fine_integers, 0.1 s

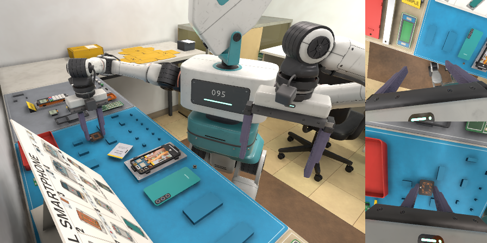R 336 -413 20, 0 0 -100, -89 45 0, 47. L 393 213 171, 0 0 -100, 0 -100 0, 128. Base. Camera 840 198 514, -77 -37 -52, -44 90 0
33588,-41340,2018,16509,-26713,8,4741,39331,21336,17127,31405,30,23,12800,0,0,0

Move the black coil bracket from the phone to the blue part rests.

33619,-41246,1118,16500,-26729,15,4257,39333,21340,17126,31410,28,25,12800,0,-2,2
